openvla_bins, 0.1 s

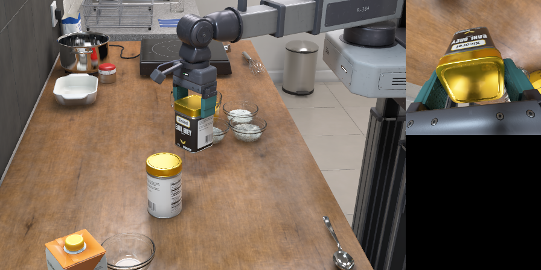R -20 -71 1356, -2 89 45, -70 -33 63, 81. Camera 738, 2 -90 -44

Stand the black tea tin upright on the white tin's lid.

128 121 124 128 128 128 192
